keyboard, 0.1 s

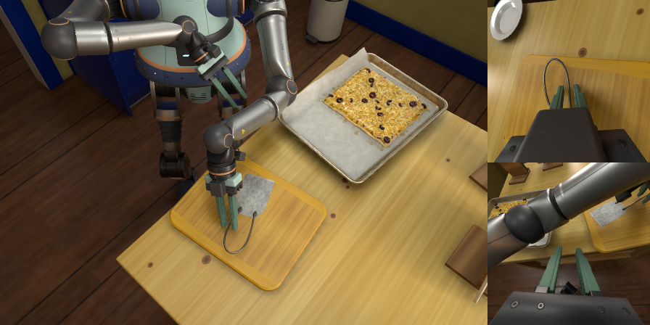R -14 797 738, 59 72 -37, -73 27 -63, 27. L -34 898 411, 10 84 -53, -90 30 31, 19. Camera 943, 0 83 55, 100 0 0

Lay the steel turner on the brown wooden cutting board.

L> a1 r8 w3
